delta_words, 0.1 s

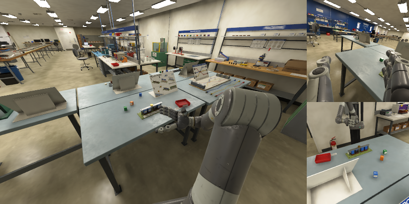R 49 458 507, -98 7 19, 18 -12 98, 152, tips 0 -92 176, 30 90 178, 0 90 178, -30 90 178. Base. Camera 696, 0 54 84, 100 0 0

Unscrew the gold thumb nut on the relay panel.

R left 1 down 1 away 2 tipaway 0 B537500512
